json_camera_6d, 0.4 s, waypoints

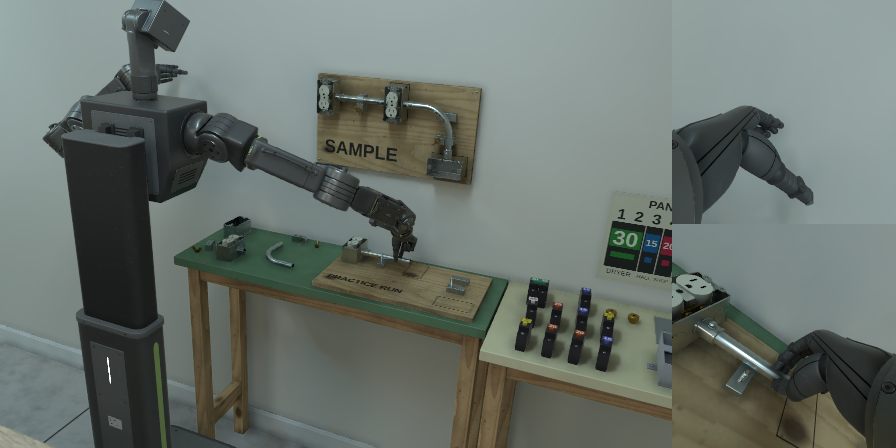R 186 101 1919, -13 90 41, 43 -32 84, 10, tips 12 28 104, 20 51 105, 7 51 106, -8 34 48, -17 32 45. L -512 -504 2071, 86 -10 51, 51 33 -79, 81, tips 13 10 103, 18 -89 104, 3 -89 105, -11 -90 102, -24 -88 86. Base. Camera 1717, 3 -93 -36
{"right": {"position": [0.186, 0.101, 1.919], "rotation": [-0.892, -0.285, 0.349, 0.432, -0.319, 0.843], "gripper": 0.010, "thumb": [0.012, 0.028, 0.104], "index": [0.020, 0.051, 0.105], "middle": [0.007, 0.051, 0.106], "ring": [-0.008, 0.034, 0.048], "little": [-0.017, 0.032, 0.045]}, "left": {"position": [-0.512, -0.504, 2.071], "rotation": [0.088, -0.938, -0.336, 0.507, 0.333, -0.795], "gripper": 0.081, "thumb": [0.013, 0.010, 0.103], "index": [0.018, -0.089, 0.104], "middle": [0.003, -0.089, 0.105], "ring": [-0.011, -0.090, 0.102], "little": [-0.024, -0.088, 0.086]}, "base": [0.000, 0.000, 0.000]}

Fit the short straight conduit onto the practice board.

{"right": {"position": [0.178, 0.101, 1.923], "rotation": [-0.894, -0.289, 0.343, 0.427, -0.318, 0.846], "gripper": 0.000, "thumb": [0.017, 0.059, 0.088], "index": [0.018, 0.036, 0.099], "middle": [0.004, 0.036, 0.098], "ring": [-0.008, 0.034, 0.048], "little": [-0.017, 0.032, 0.045]}, "left": {"position": [-0.514, -0.504, 2.071], "rotation": [0.085, -0.938, -0.337, 0.508, 0.332, -0.795], "gripper": 0.081, "thumb": [0.013, 0.010, 0.103], "index": [0.018, -0.089, 0.104], "middle": [0.003, -0.089, 0.105], "ring": [-0.011, -0.090, 0.102], "little": [-0.024, -0.088, 0.086]}, "base": [0.000, 0.000, 0.001]}
